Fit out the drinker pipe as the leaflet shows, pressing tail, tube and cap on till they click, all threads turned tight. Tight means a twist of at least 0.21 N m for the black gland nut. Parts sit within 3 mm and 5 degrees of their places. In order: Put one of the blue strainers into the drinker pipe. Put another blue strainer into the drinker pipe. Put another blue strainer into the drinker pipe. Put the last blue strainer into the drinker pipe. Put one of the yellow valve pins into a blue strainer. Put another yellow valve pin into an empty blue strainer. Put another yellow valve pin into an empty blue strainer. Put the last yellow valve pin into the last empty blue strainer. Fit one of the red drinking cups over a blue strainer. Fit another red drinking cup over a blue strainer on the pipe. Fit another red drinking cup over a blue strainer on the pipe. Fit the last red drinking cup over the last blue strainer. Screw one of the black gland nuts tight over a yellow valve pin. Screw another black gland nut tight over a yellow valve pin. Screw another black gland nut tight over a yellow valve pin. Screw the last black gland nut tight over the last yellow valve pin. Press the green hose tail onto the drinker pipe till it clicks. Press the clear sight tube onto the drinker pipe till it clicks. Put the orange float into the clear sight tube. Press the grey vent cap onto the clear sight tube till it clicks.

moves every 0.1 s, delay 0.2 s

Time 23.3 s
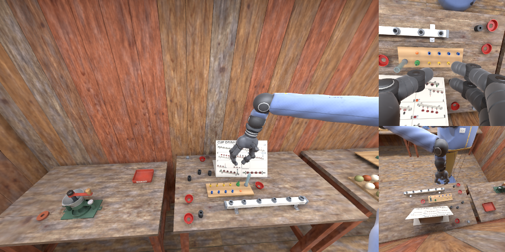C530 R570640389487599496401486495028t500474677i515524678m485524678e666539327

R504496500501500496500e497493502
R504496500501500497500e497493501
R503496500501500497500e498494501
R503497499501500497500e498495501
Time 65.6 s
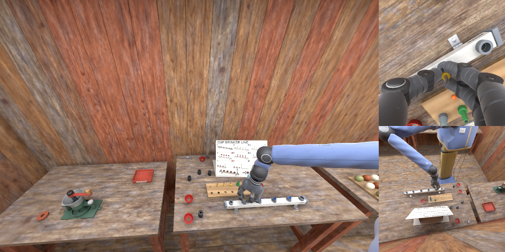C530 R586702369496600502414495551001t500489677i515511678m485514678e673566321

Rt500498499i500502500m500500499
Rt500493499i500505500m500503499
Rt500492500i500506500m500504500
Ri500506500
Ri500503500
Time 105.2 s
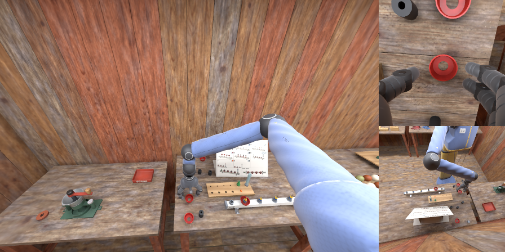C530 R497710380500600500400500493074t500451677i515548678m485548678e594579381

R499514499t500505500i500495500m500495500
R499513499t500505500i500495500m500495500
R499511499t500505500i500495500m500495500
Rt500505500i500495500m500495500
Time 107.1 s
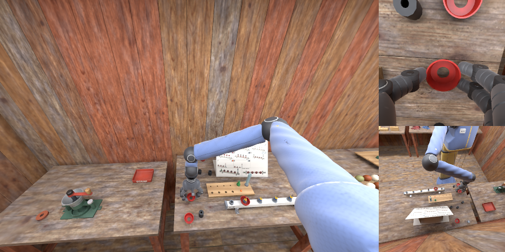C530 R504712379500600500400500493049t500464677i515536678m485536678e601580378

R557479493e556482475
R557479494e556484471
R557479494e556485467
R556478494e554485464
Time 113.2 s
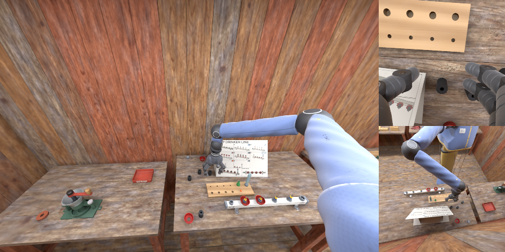C530 R535699421500600499400500493075t500450677i515548678m485548678e619567371

R469510554
R480511559502500500500
R496509562e454513515
R508508563e456513512
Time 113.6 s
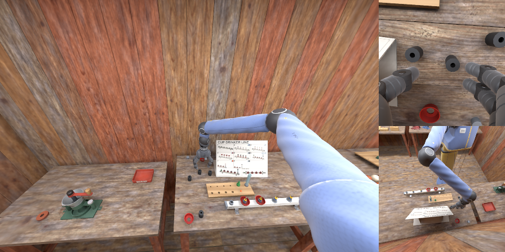C530 R521705444500600499400500493075t500450677i515548678m485548678e596572380

R514506558e458513509
R514505551
R512504537
R509502524
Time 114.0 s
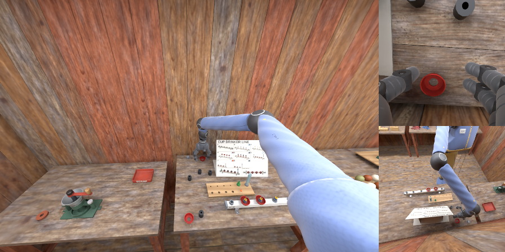C530 R524708466500600499400500493075t500450677i515548678m485548678e582575383

R506499511
R502498502
hold
hold
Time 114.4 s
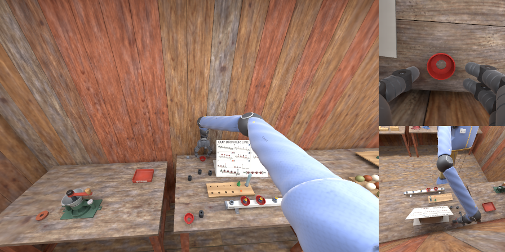C530 R526710475500600499400500493075t500450677i515548678m485548678e571579385

hold
hold
R500499498
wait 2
R500498498
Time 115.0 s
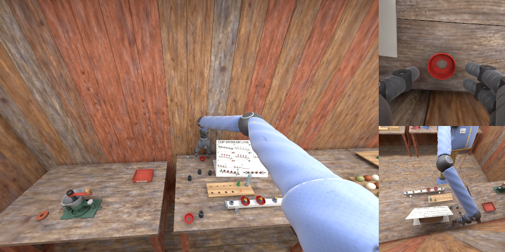C530 R527710475500600500400500493075t500450677i515548678m485548678e572578385

hold
hold
R500504497t500505500i500495500m500495500
R500510496
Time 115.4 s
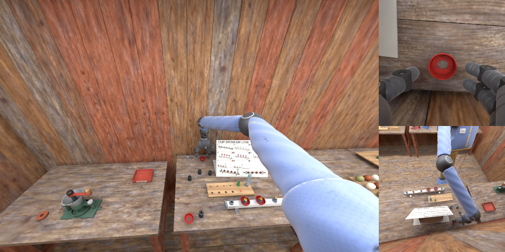C530 R527710475500600500400500493075t500450677i515548678m485548678e572578385

R500514496t500505500i500495500m500495500
R500514497t500505500i500495500m500495500
R500512498t500505500i500495500m500495500
R500510499t500505500i500495500m500495500
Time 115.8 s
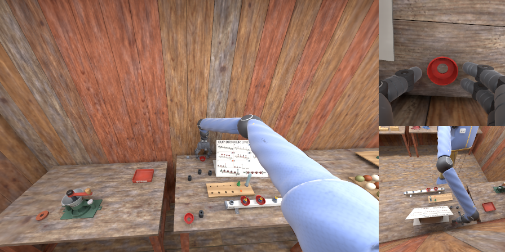C530 R527715475500600500400500493066t500455677i515543678m485543678e571581384

R499506498t500506500i500495500m500495500
Rt500506500i500495500m500495500
Rt500506500i500495500m500495500
Rt500506500i500495500m500495500
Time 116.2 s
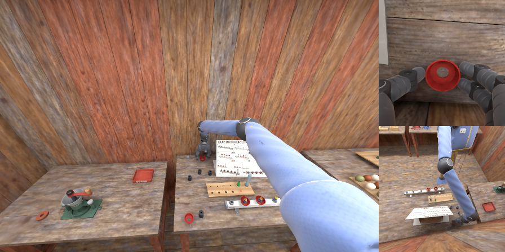C530 R527719475500600500400500493052t500463677i515537678m485537678e570585384

Rt500502500i500499500m500499500
Rt500505498i500497499m500497499
hold
Rt500506498i500495499m500495499
Rt500505499
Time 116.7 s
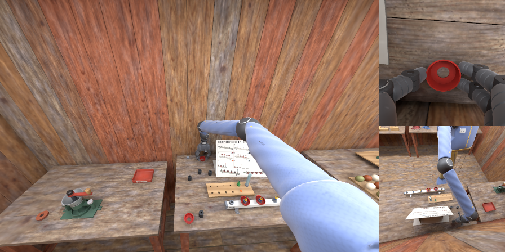C530 R527719475500600500400500493049t500465677i515536678m485536678e570585384

hold
R500497498
R500491498
R499484495
R497476484
R495472471
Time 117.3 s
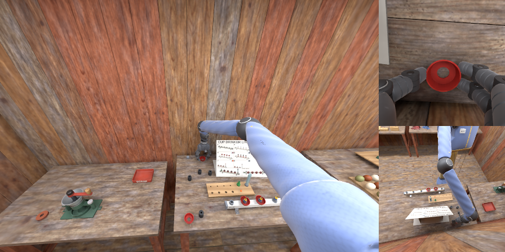C530 R527717475500600500400500493048t500465677i515536678m485536678e572583384

R492473456e535477496
R490479444e538483493
R488484437e536490492
R488489435e532494491
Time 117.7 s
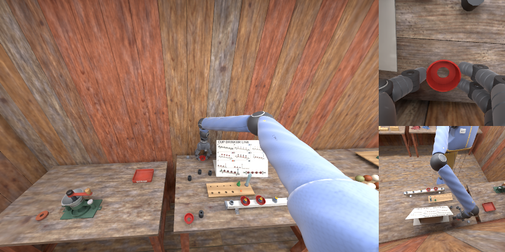C530 R525708464500600501400500493048t500465677i515536678m485536678e584575383

R491491435
R495491435
R504491436
R514490438e535496485
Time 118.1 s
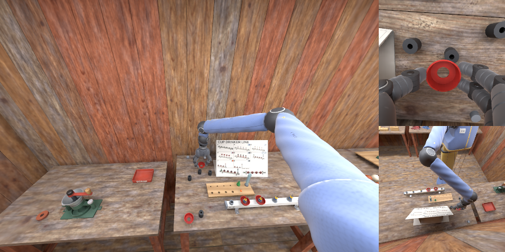C530 R521703438500600502400501493048t500465677i515536678m485536678e601570379

R527489442e542492480
R537488448
R547489456
R553490464
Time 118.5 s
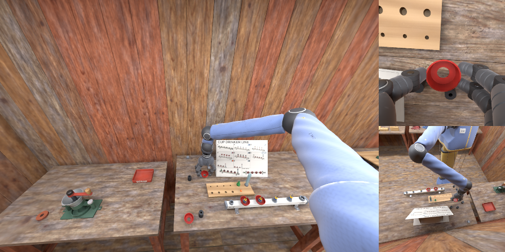C530 R528698413500600502400500493048t500465677i515536678m485536678e618567372

R557491471e550494464
R558491476
R559491479
R560491480
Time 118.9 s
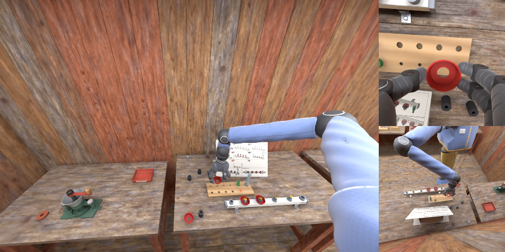C530 R553694397500600501400500493048t500465677i515536678m485536678e645564353

R560490480e544498452
R560490481e541498451
R559491481e538500449
R560492480e536502447
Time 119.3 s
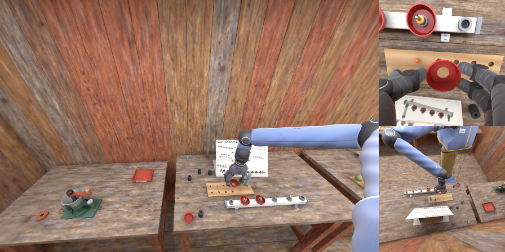C530 R575691390500600501400500493048t500465677i515536678m485536678e661563338

R560491481e533502446
R560491481
R559491481
R558492481
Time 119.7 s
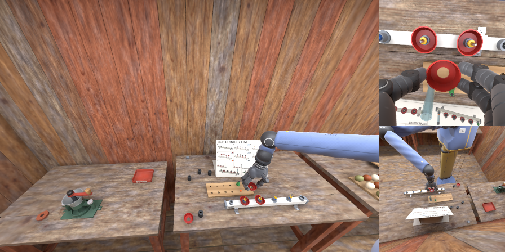C530 R602688383500600501400500493048t500465677i515536678m485536678e677564315

R552497483
R543502486
R528508491
R514511495
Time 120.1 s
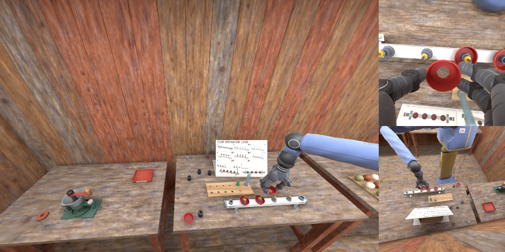C530 R629686376500600501400500493048t500465677i515536678m485536678e687567289

R504507498
R500501498
hold
R499498498
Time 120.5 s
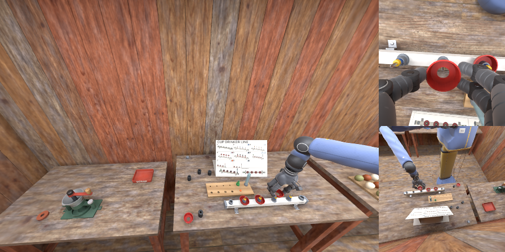C530 R635690374500600500400500493048t500465677i515536678m485536678e688567287

hold
hold
hold
R498498500
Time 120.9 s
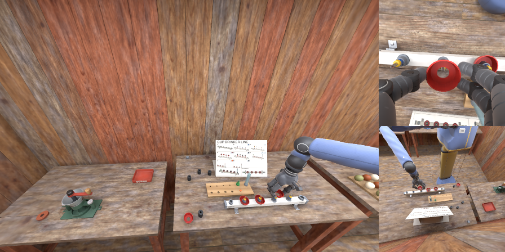C530 R635690374500600500400501493048t500465677i515536678m485536678e688567287

hold
hold
hold
R500501498500500501500
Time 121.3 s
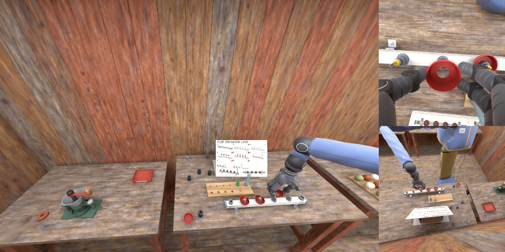C530 R635690374501600500400501493048t500465677i515536678m485536678e688567288

R500505498500500502500
R500512499
R499517499
R499519499
R499518499
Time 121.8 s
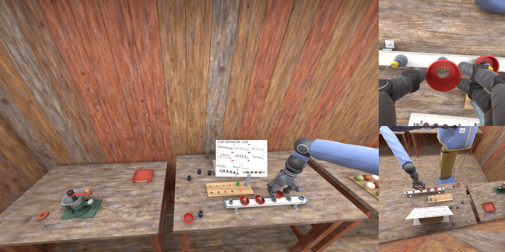C530 R635693374499600500400499493048t500465677i515536678m485536678e688567288

R499512499
R499507498
R499507498
R499510498
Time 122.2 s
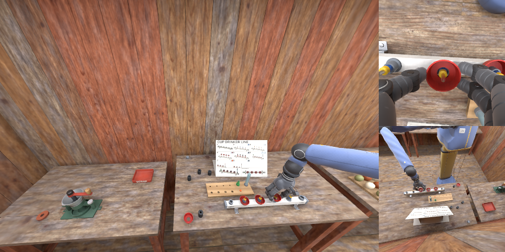C530 R635701374499600500400499493048t500465677i515536678m485536678e687568291

hold
R500501500
hold
hold
